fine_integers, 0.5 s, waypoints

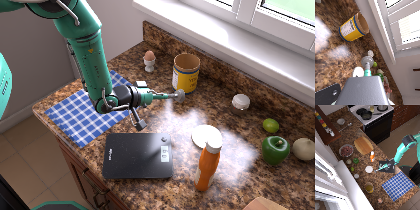R 590 263 141, 82 40 -40, 47 -11 87, 40. Camera 477 -347 769, 4 67 -74, 100 -4 2
59018,26251,14128,15177,17512,14025,4000

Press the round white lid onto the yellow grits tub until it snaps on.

55766,38821,8549,8701,17827,15982,4000
